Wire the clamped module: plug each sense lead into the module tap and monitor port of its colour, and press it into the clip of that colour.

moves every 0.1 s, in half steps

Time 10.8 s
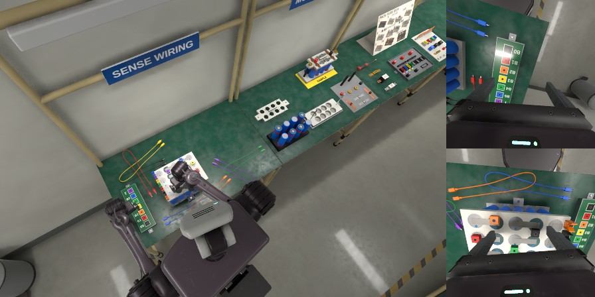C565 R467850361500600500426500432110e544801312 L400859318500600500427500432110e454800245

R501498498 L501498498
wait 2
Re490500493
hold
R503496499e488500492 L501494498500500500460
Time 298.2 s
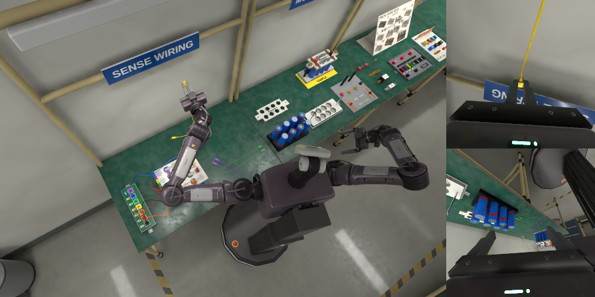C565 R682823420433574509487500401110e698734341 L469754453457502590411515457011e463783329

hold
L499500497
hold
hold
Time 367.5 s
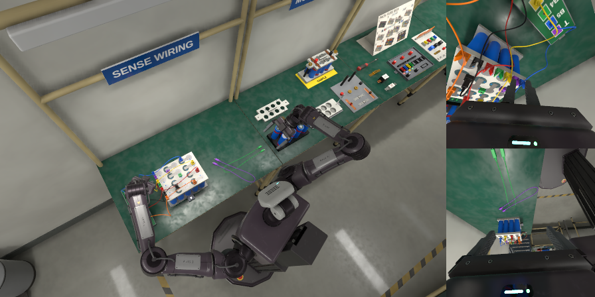C565 R583823419444574463555500416110e647735370 L425843361505587549404491528019e454773262

L524490515508432481500
L526494512495432482500
L524496506484434485500
L522498502475440486500e503480562
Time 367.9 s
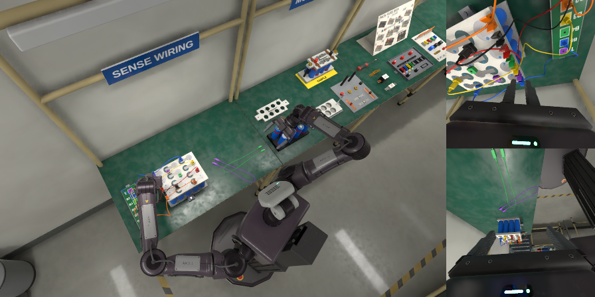C565 R583823420444574463555500416110e647735370 L430841364492590542402502478019e454776261

L518498498472446489500e509466575
L517498496472456492500e514462574
L514498497478466493500e519460567
L510500495484476495500e517470551
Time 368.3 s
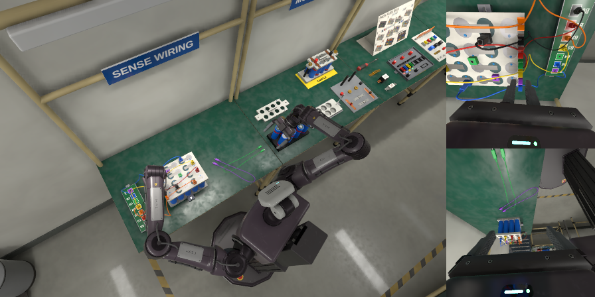C565 R584823420444574463555500416110e647735370 L433841364488597522414501449019e456768275

L506500494488484497500e514480538
L503500495494492498500
hold
hold
hold
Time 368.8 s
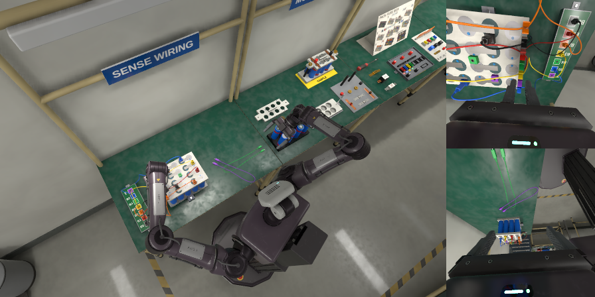C565 R583823420444574463555500416110e647735370 L434841364488598517417500445019e458765280

R498478499499504502460 L500470493503504502500e504480493
R496464502497512505460e530524483 L500444488507510504500
R494494506492526512460e556562491 L502442475515526510500
R489538510487538516500e565586502 L502456463521540516500
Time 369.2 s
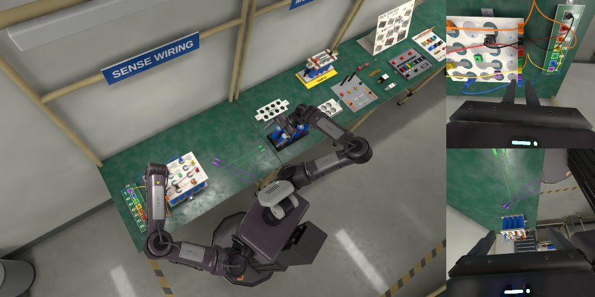C565 R583820421437570467545499411110e653741367 L433833362486596524412499453019e458761272

R482570517486550517500 L499462454526552522500
R480584523487558513460 L499464450530558524500
R482590524492560497460 L501470443529558528500
R489588524499560480460 L501474439528558535500
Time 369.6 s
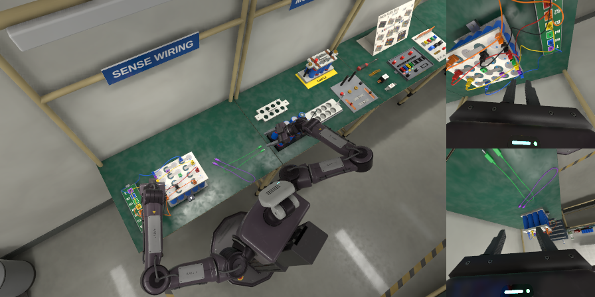C565 R579838426423563490507493400057e663758366 L434825351484586549401487491019e458766243

R495578523502554471464 L501482436523556541500
R500566519502546468500 L501490432521552545500
R502554516502538471500 L501492432522550547500
R502542511502530478500 L502494430521550549500
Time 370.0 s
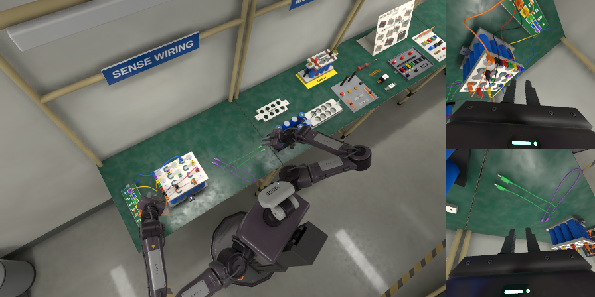C565 R577853430439578516470496405021e663759370 L434822337483570570415454524019e469778217

R505530508504522483500 L503494428520550551500
R504520505502514489500 L505494427517548554500
R502510501502508494500 L505494427514542559500
L503494426510538561500e582550451
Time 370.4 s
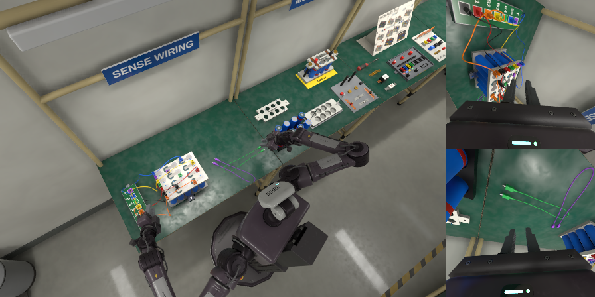C565 R578858432449583523459500409021e662760374 L434821323485555582447425540019e487791200

R503500499500500500500 L504494424509536563500e580550461
L504494424509536563500
L504496424506534564500
R500498500 L502496423504532567500
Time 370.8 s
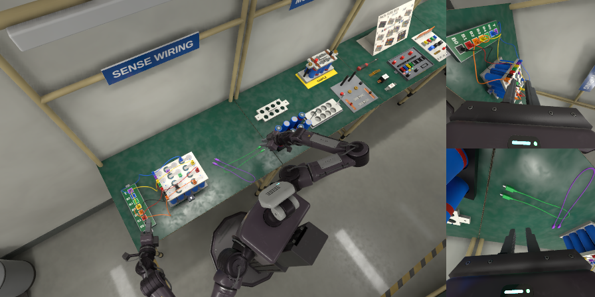C565 R578858432449583524459500409021e662760374 L435820304486540591505409541019e504799193

L503496421502528568500
L503496421499526568500e554502487
L503498421496526569500e549498491
L503498421496526569500e541488491
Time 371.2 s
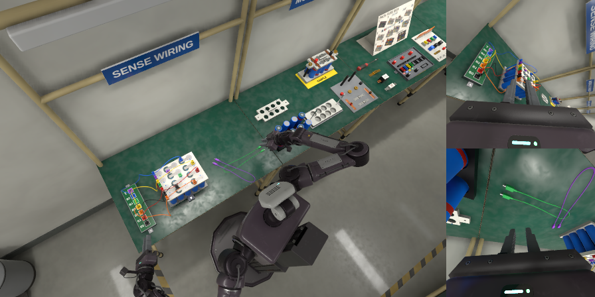C565 R578858432449583524459500409021e662760375 L435820287486533593557425535019e517800190

L504498419493526569500e534480491
L503498421490524567500
L503498426488522563500
L503500433488520559500
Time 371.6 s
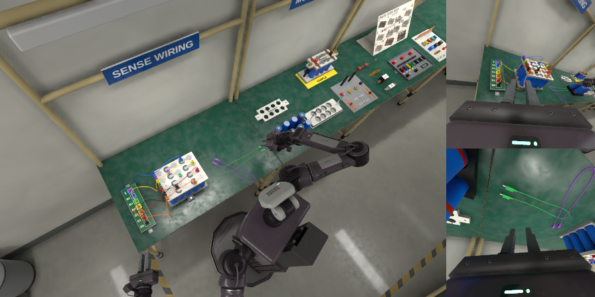C565 R578858432449583524459501409021e662760375 L436819270487532594590465525019e524794188

L503500444490518548500
L502500456492514538500
L502500468494510527500
L501500479495506518500
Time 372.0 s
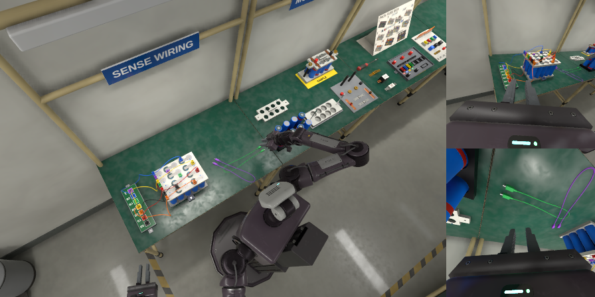C565 R578858432449583524459500409021e662760375 L436819260487534593599496516019e527787187

L501500491498504511500
hold
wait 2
L503498499
R502502501
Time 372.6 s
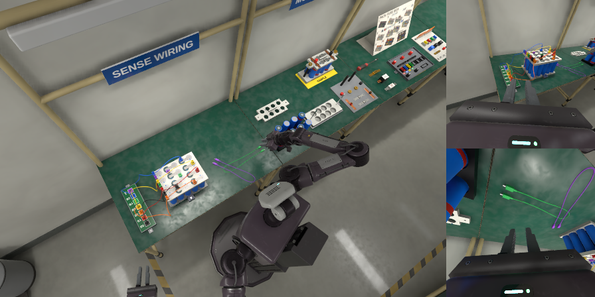C565 R578858432449583524459500409021e662760375 L436820258487534593599500514019e527786187

R501502503
hold
R500500500
hold
hold
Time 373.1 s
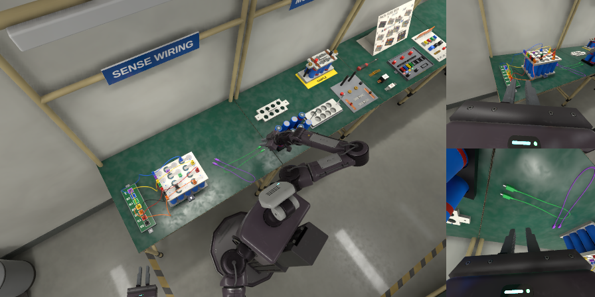C565 R578858432449583524459501409021e662760375 L436820258487534593599500514019e527786187

B502502500
B506509500
B513519500
B520529500
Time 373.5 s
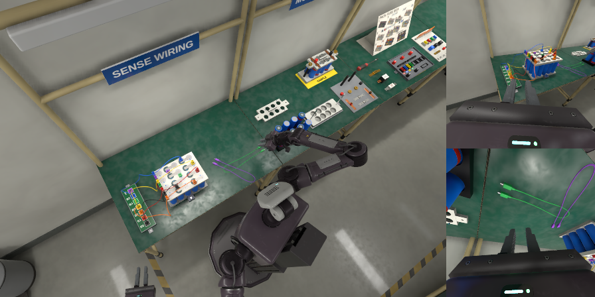C565 R574859431449583523459500409021e658760374 L433819257486534593599501514019e523786186

L489506495 B526538500
B530545500
B534550499
B536552499
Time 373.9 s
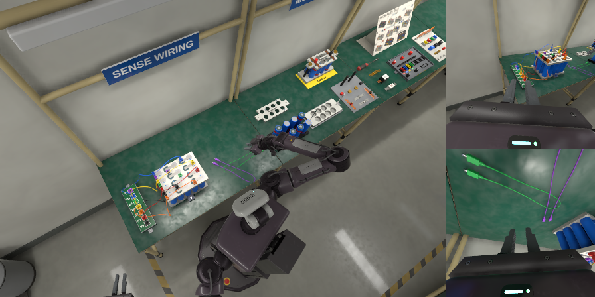C565 R552858423449583524459501409021e636760366 L410820250487534593599500514019e501786179

B536553500
B535551500
B533548500
B530544499
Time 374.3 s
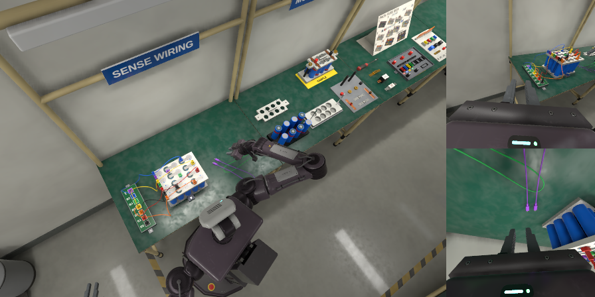C565 R525858414449583524459501409021e610760358 L383820241487534593599500514019e475786170

B525537499
B520529500
B514520500
B507510500
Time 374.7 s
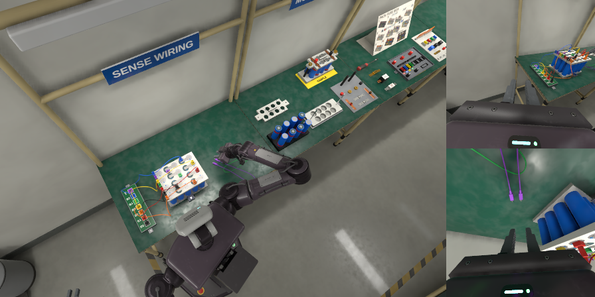C565 R510858409449583524458501409021e595760352 L368820236487534593599500514019e459786165

hold
hold
hold
hold
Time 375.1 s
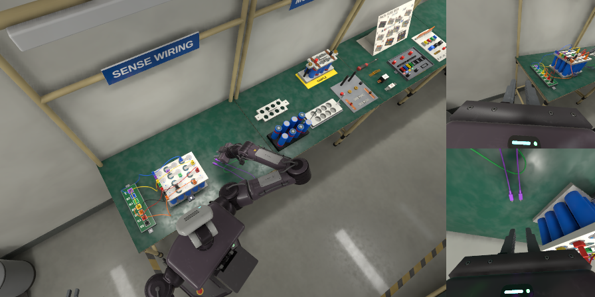C565 R511858409449583524458500409021e594760352 L369819236487534593599500514019e459786165

hold
hold
hold
hold
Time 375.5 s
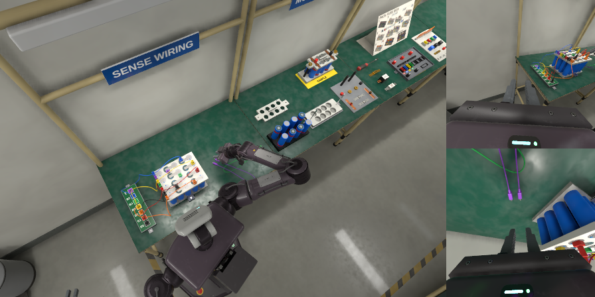C565 R510858409449583524458501409021e594760352 L368820236487534593599500514019e458786165

R503492499
R504492498
R507532497
R507578497
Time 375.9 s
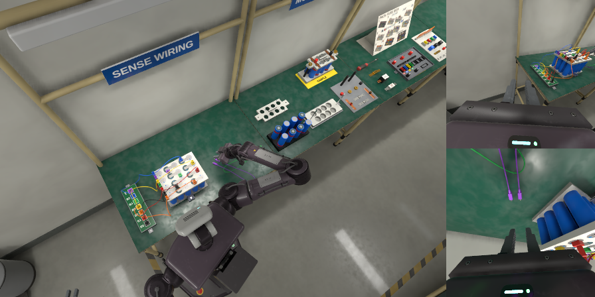C565 R510860409449583524458501409021e594760353 L368820236487534593599500514019e458786165

R506594499
R506582499
R504560498
R501540498
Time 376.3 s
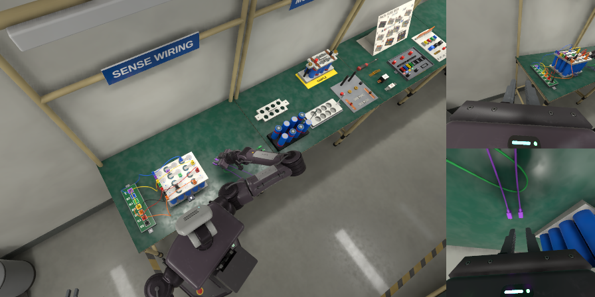C565 R511878408449583523459500409021e591766363 L368819236487534593599500514019e458786165

R501520498
R503506499
hold
hold
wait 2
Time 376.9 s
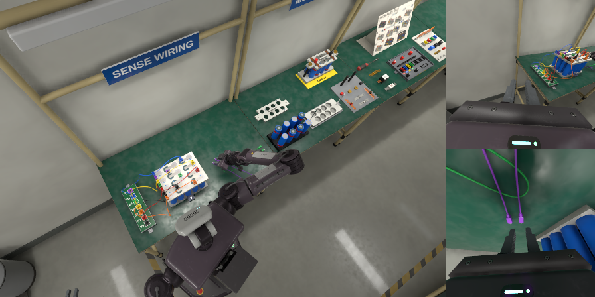C565 R511881408449583524458501409021e591768365 L368820236487534593599500514019e458786165

R498514499497500501500
R497530498
R497536498
R499532497
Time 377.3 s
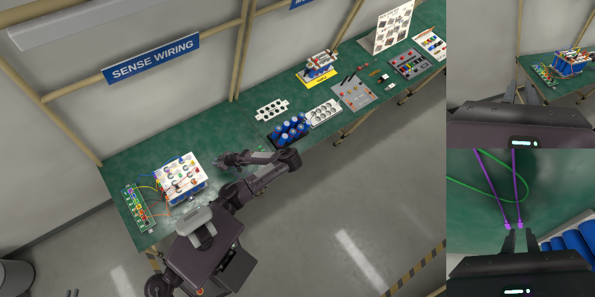C565 R510886408449583523459499409021e589770369 L368820236487534593599500514019e458786165

R501526498
R503520499500500500479
R503510499
hold
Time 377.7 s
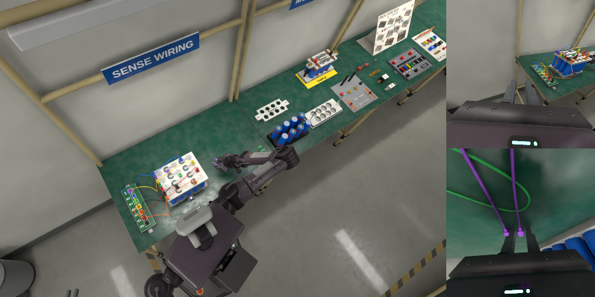C565 R511890408449583523458499409021e588772372 L368820236487534593599500514019e458786165

R500500500
hold
hold
R501494498
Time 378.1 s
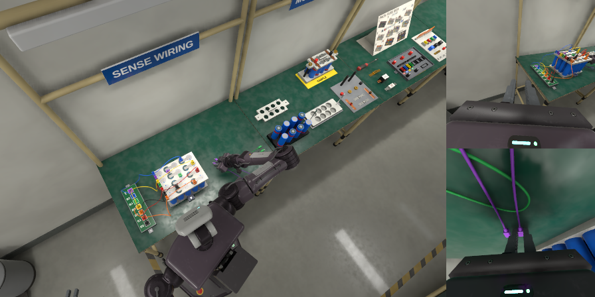C565 R511890408449583523458499409011e588773372 L368820236487534593599500514019e458786165

R508472495499500502500e516486472
R520446491497500505500
R550438478494498513500
R578440465491496521500
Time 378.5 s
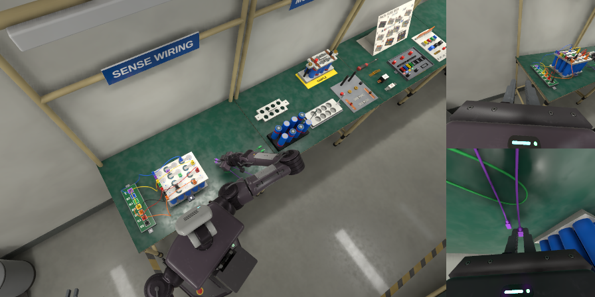C565 R516881406445581520459495409011e592766362 L368820236487534593599500514019e458786165

R589440458490496527500
R587436458489496528500
R581428459489496528500e493446434
R575420461489496528500e475434462
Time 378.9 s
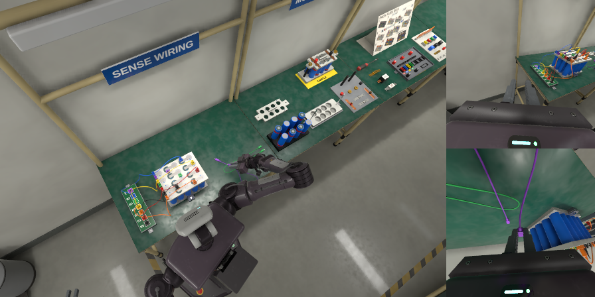C565 R534867397430570513464480409011e593753344 L368819236487534593599500514019e458786165

R572416466489494528500e465436487
R570412469488494530500e471454493
R571408479488496530500e485476486
R570406488488496530500e500496486
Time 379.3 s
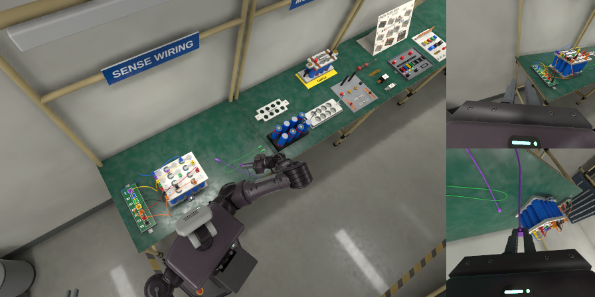C565 R548850391418556506471468410011e587742341 L368820236487534593599500514019e458786165

R557408496489494528500e516518486
R544410505489494528500e533544478
R517406518488494530500e548570469
R484402532487494532500e554594464
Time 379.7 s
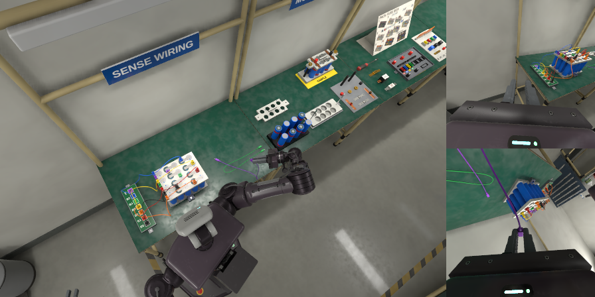C565 R559826391407536498484454412011e593749336 L368819236487534593599500514019e458786165

R457400541487494532500e549604468
R440404545488494530500e537596479
R431404544489496528500
R427404539489496528500
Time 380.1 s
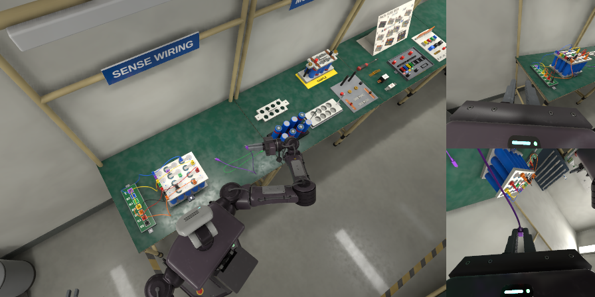C565 R548806400402515491499445417011e600768331 L368819236487534593599500514019e458786165

R427404532490496527500
R429404528492496523500
R438402526494498517500
R445398522495500511500
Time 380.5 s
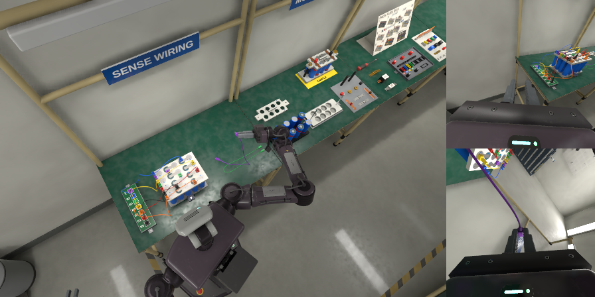C565 R532785406401498488511440421011e602774333 L368819236487534593599500514019e458786165

R454394520497500508500
R460392517e501510510
R463392517e502518511
R463392517e500516522
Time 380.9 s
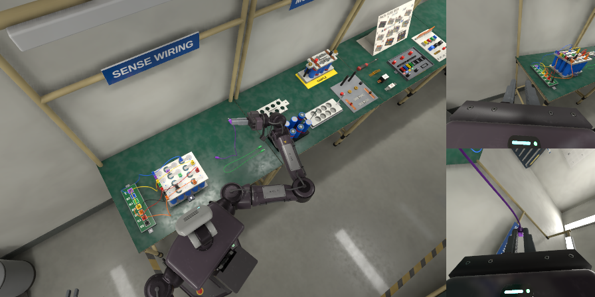C565 R523761410401495487513440421011e601775336 L368819236487534593599500514019e458786165

R465392518e495514533
R465392518e493506543
R454412530507504500500e488490552
R437446552516508498500e481476559
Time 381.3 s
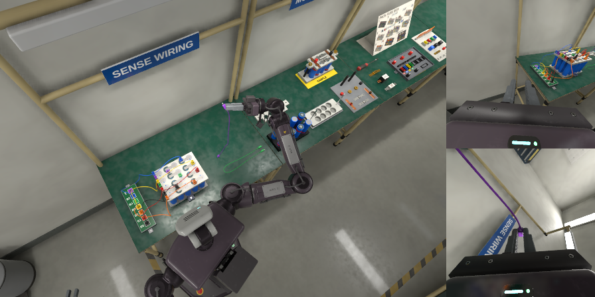C565 R514739415401496488512441420011e600775346 L368819236487534593599500514019e458786165

R422476573525512497500e474466566
R411500590533516497500e467456566
R406518594533518497500
R409530586531516496500
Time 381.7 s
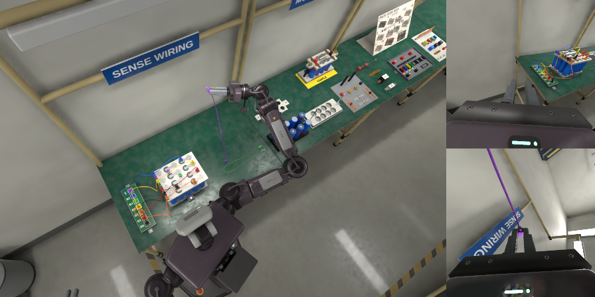C565 R498736431400499496504457410011e593766361 L368819236487534593599500514019e458786165

R414556563521512497500
R420588536
R421598511502502504500
R419590493500500507500
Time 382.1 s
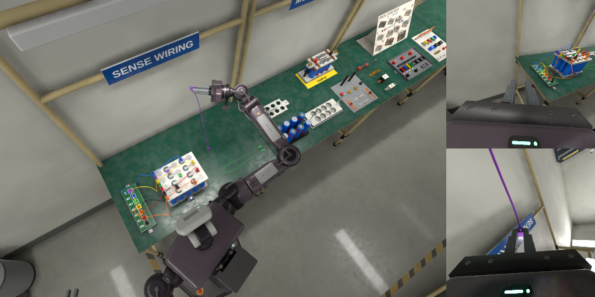C565 R476753442400500502498468405011e587766371 L368820236487534593599500514019e458786165

R411570469499498513500e480520535
R401546443498496522500e479528536
R396530428496496528500e472536544
R397524424498496529500e462544552
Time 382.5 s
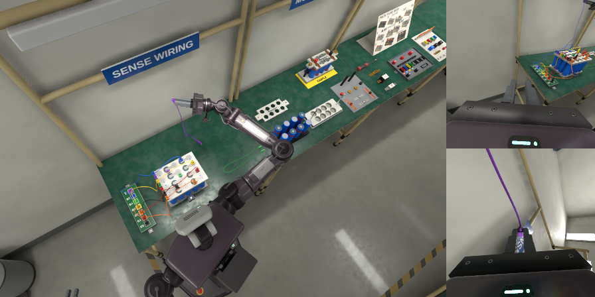C565 R455765432401485500505466406011e581772380 L368819236487534593599500514019e458786165

R396528425498496525500
R396530428497498519500
R396532428
R397534427500500496500
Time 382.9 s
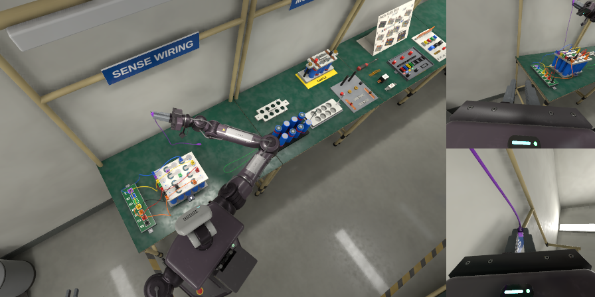C565 R431772416404471499512466407011e570786392 L368820236487534593599500514019e458786165

R396536425503502485500
R395538427504504476500
R395540430504504472500
R395542430503504469500e394542527
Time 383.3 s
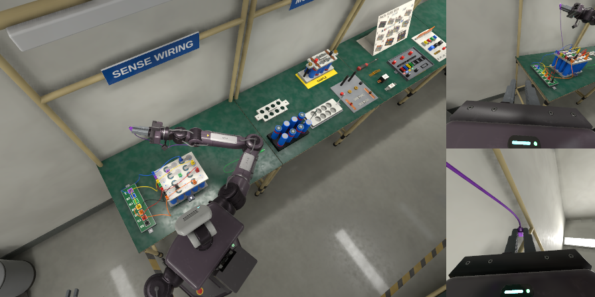C565 R407780401401485500505466406011e551801399 L368820236487534593599500514019e459786165

R409542439510504473500e397526519
R432536451522500481500
R464532467538496489500
R491530480555492500500
